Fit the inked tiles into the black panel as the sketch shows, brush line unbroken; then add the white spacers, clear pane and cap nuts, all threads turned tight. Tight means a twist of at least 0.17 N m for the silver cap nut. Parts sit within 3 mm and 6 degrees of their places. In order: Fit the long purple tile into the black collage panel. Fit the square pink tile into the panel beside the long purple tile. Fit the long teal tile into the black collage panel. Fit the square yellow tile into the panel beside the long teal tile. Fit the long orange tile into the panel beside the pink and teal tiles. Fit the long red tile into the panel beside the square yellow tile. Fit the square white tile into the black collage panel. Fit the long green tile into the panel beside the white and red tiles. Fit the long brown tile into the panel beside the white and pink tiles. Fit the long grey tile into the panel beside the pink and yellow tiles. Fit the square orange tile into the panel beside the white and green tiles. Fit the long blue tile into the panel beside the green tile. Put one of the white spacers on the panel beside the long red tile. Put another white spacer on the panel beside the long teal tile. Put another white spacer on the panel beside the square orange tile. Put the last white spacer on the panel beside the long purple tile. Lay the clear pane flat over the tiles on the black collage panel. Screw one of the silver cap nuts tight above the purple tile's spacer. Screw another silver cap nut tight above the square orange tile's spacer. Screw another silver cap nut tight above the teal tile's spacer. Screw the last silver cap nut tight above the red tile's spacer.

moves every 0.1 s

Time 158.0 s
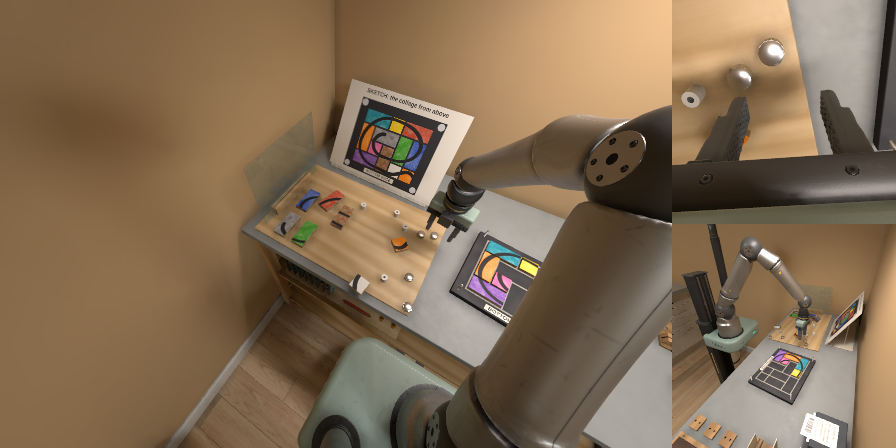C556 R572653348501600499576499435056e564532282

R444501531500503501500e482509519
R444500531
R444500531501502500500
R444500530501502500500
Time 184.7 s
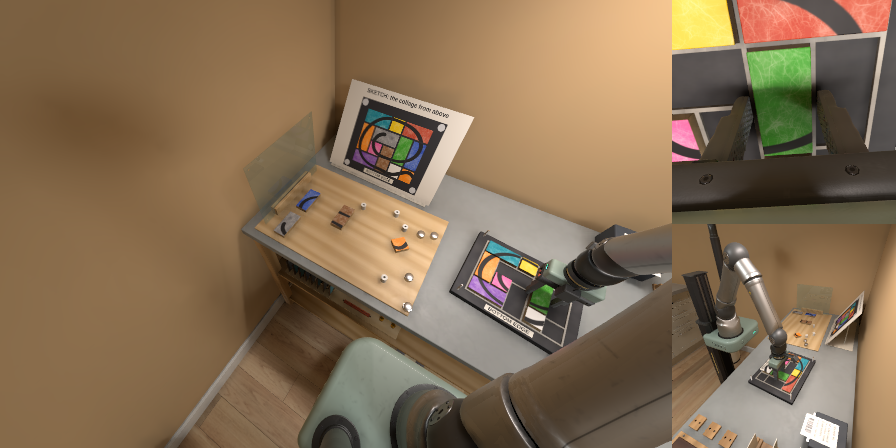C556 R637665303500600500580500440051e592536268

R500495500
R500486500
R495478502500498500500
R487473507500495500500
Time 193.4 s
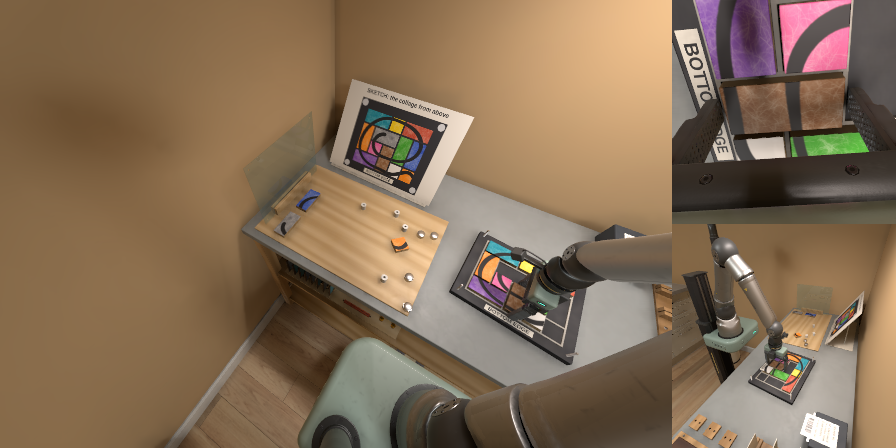C556 R621665300500600500561500580099e592532258

hold
R500495500
R500487500
R496479502
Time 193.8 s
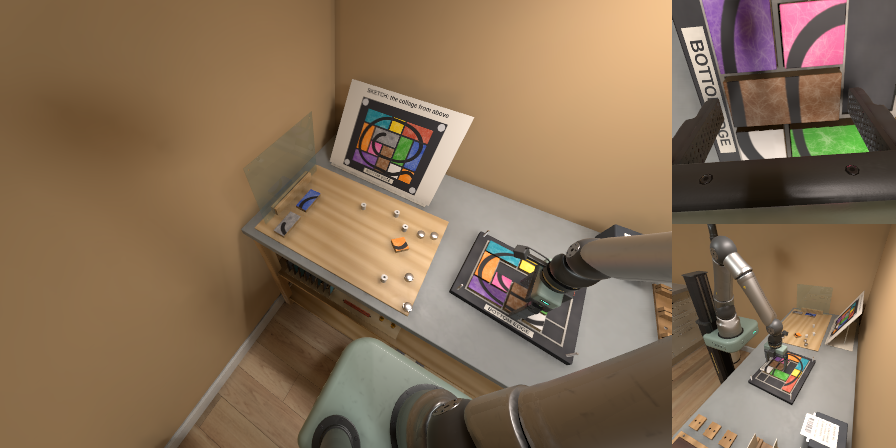C556 R620661300500600500561500579099e590530257

R488473505
R474476510500499500500
R459488516
R448497520500499500505
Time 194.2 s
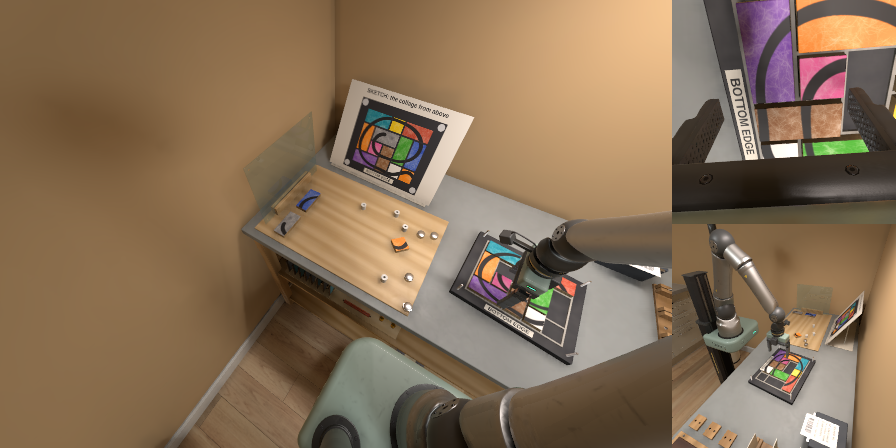C556 R606653306500600500560500580099e580525255

R442500523
R441500524500499500500
R441500524
R440500523500499501500
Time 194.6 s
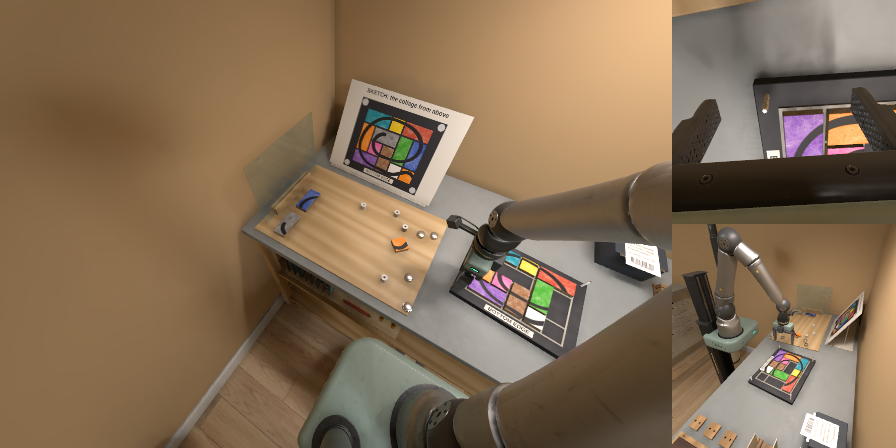C556 R580653316501600500559500581104e571523261

R440500523
R441500524500499501500
R441500524
R440500524500499500500
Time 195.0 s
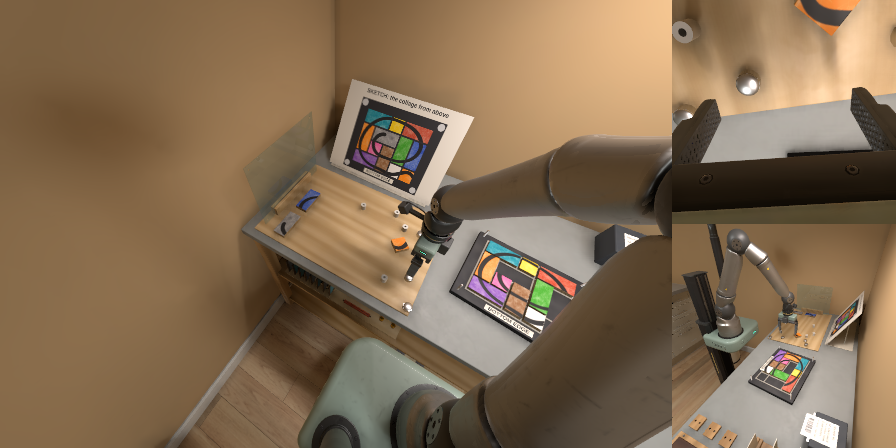C556 R554653327500600500558500582104e563524269

R440500523e486508523
R441500523500499501500e486510524
R442500524501499501500
R440500524501499500500
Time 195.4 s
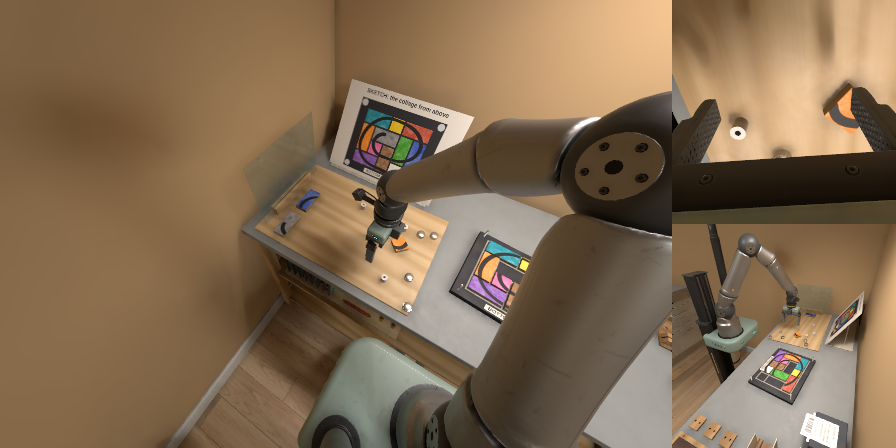C556 R527653337500600500557500582104e555528279

R440500523500499500500
R441500524
R441500524500499501500
R440500523
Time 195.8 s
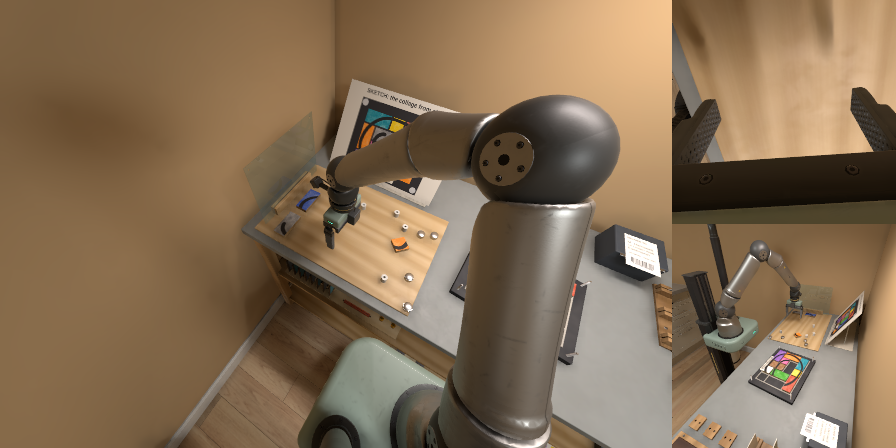C556 R501653348500600499556501583104e544536291

R440501524501499500500
R441501524
R441500523501499500500
R444500522
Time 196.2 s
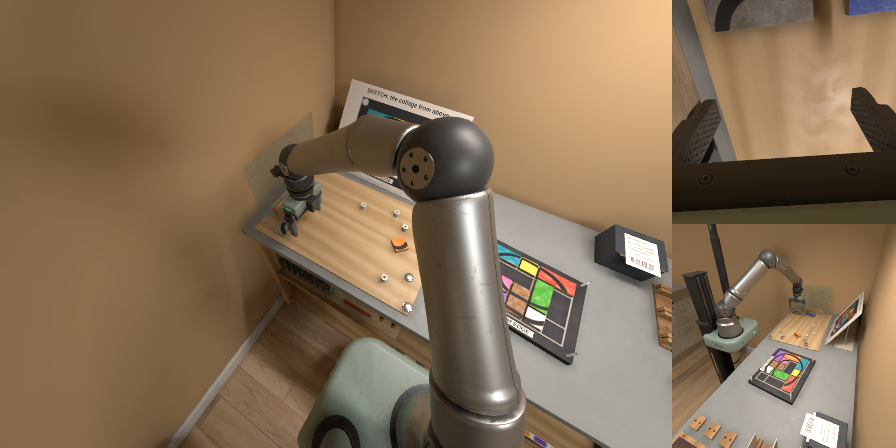C556 R474653358501600500555500584104e529547301

R450501520500499501500
R463505515
R479511509501499500500
R491511504501499500500
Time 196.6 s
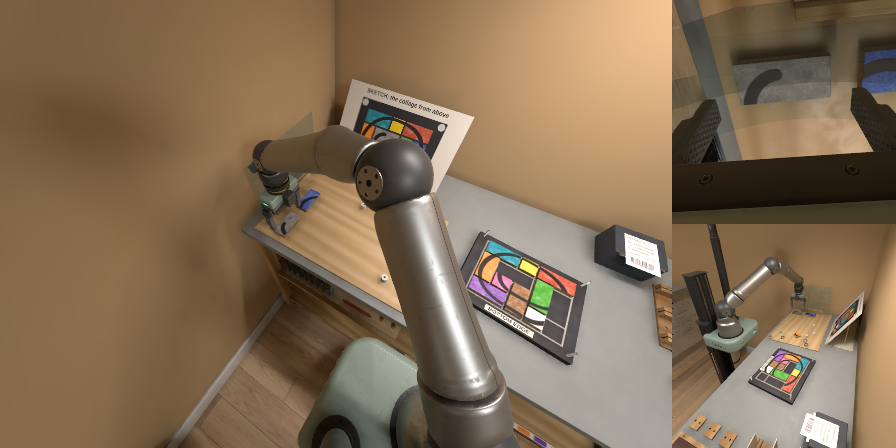C556 R461656364501600500553500585104e519558307

R497505501
hold
hold
hold
R501509500
